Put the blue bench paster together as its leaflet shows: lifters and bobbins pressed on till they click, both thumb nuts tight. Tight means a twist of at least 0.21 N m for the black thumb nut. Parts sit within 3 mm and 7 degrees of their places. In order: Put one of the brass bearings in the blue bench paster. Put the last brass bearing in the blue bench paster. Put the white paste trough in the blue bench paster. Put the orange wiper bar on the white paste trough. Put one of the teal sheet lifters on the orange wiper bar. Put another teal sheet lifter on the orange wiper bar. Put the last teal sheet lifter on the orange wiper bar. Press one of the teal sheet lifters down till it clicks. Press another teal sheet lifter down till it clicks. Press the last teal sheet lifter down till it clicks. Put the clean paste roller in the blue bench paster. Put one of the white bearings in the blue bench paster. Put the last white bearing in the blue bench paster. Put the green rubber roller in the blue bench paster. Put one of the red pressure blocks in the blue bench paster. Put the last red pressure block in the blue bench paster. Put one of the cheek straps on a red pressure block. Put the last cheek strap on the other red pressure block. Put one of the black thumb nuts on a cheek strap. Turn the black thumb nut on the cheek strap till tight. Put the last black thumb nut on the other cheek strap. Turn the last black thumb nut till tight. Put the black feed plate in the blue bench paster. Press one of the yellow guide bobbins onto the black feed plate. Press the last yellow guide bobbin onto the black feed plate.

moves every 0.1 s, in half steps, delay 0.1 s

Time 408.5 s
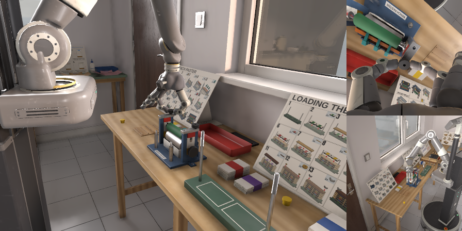C518 R498582496499600500415500553025t500474658i530624658m500522659r470624658e470435442

R500500500500508500500i500492506r500492506
R500498500500544500500t500506498i500492506m500490496r500492506
R502498500500582500500i500492506r500492506
R500498498500600500500t500506498i500492505r500492505
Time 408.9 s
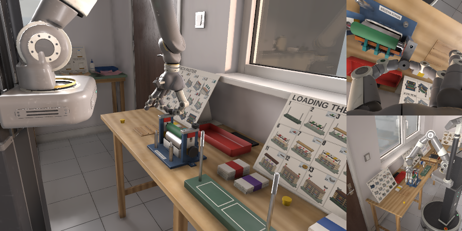C518 R498582496499600500430500572021t500476657i530614666m500521658r470614666e469434443

R500498498498602500500t500506498i500492505m500490496r500492505
R500500500498602500500i500492505r500493504e470494532
R500500500500602500500t500506498i500492505m500489496r500492504
R500498500500602500500
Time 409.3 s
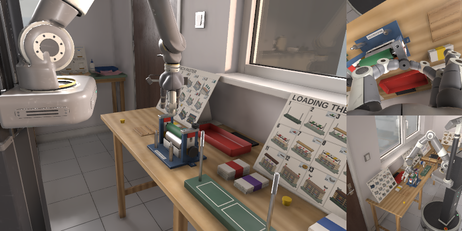C518 R498582496499600500513500599021t500476657i530603673m500520659r470604672e462433451

R500498500498600500500r500493503
R500500500498600500500r500494503
R500500500500602498500
R500500500500602498500
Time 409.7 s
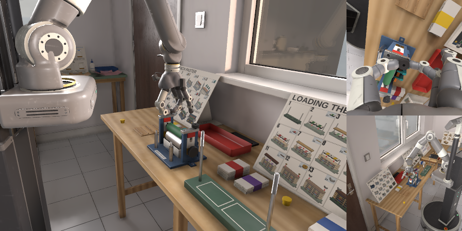C518 R498582496499600500573501568021t500476657i530600675m500520659r470597675e458432455

R500500500500600500500
R500500500498600500500
R500500502498600500500
R500500502500602500500
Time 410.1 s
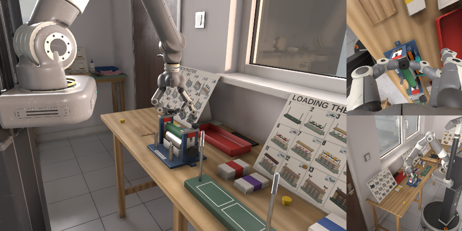C518 R498582496500600499599500485021t500476658i530600675m500520659r470595676e451433462

R500500502500602500500
R500500502500600500500
R500500502498600500500
R500500502498602500500
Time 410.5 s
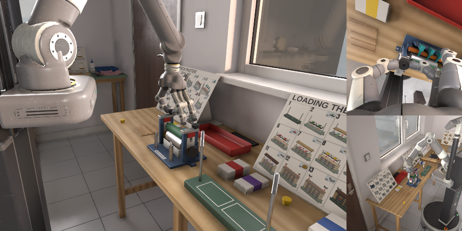C518 R498582496499600500566501425021t500476657i530600675m500520659r470595676e447433466

R502500502498602498500
R502500502498600498500
R502500502500600500500
R502500500500602500500
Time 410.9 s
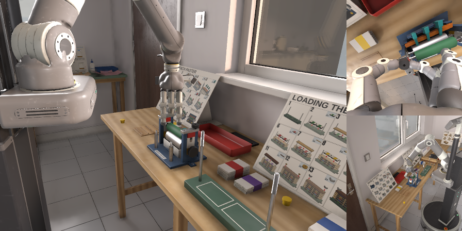C518 R498582496499600500483500401021t500477657i530600675m500521660r470595676e439437474

R502500500498594500500t500505498m500492496
R502500500498556500500t500501499m500497499
R502500500500512500500t500499500m500501500
R500500500500458500500t500497500m500501500
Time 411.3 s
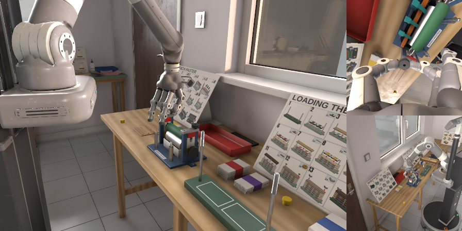C518 R498582496500600500442499419022t500477657i530600675m500522660r470595676e435439478

R500500500500414500500t500496500m500502500
R500500498500398500500t500495500m500503499
R502500498500396500500t500493500i500512493m500506499r500514492
R500500500500398502500t500495501i500515491r500517491
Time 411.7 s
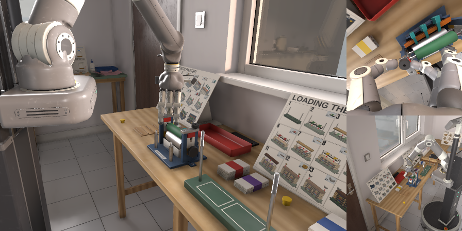C518 R498582496500600499511499401031t500472657i530602674m500526660r470597675e441436472

R500500500502400502500t500497500i500514491m500503500r500520488
R500500500502400502500i500509494r500516489
R500498498500398500500i500506495r500512490
R498500500500398500500i500505496r500508493
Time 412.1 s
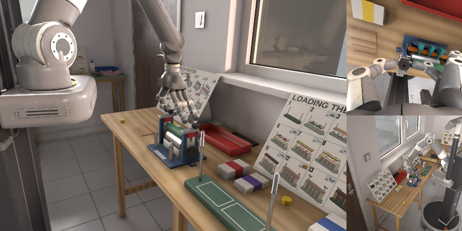C518 R498582496500600499579500439037t500469657i530616664m500529659r470620661e448433465

R498500500502400502500i500505496r500505496
R500500498502400502500i500505496
R500500498502400500500i500505496
R500500500500400500500i500505496
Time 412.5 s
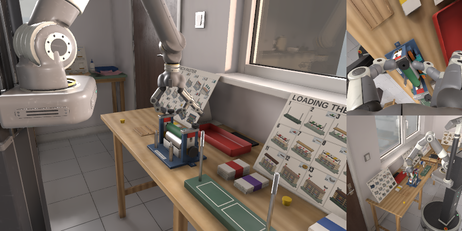C518 R498582496500600500600500504037t500468657i530620661m500529659r470625657e452433461

R500498500500398500500
R500500500500398502500
R500500500500400502500
R500500500500400500500
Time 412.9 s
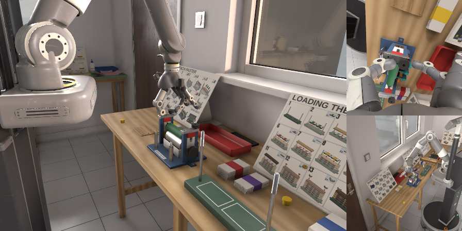C518 R498582496500600499567501574037t500468657i530624657m500529659r470625657e458432455

R500500500502400500500
R500500498502400502500
R500500498500398502500
R500500500500400500500e518504482
